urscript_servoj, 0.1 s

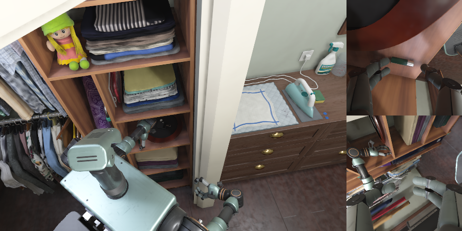R joints 8 5 61 73 -94 87, 392 -63 872, -16 93 -33, -30 -37 -88, 32, tips 0 -25 130, 12 24 131, -12 24 131. L joints 20 12 60 -8 -95 51, 444 410 823, -28 30 -91, -57 -82 -9, 66, tips 0 44 146, 12 -39 147, -12 -38 146. Torso joints 855. Camera -29 -309 2131, 47 40 -79, 59 -81 -6
servoj([0.1362, 0.0872, 1.0652, 1.2710, -1.6344, 1.5180]) # right
rq_move(190) # right
set_thumb([0.000, -0.025, 0.130]) # right
set_index([0.012, 0.024, 0.131]) # right
set_middle([-0.012, 0.024, 0.131]) # right
servoj([0.3448, 0.2055, 1.0493, -0.1364, -1.6665, 0.8902]) # left
rq_move(122) # left
set_thumb([0.000, 0.044, 0.146]) # left
set_index([0.012, -0.039, 0.147]) # left
set_middle([-0.012, -0.038, 0.146]) # left
set_torso([0.855])

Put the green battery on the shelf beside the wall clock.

rq_move(189) # right
set_thumb([0.000, -0.026, 0.131]) # right
servoj([0.3179, 0.1934, 1.1467, -0.1550, -1.7546, 0.8854]) # left
rq_move(126) # left
set_thumb([0.000, 0.041, 0.146]) # left
set_middle([-0.012, -0.039, 0.146]) # left
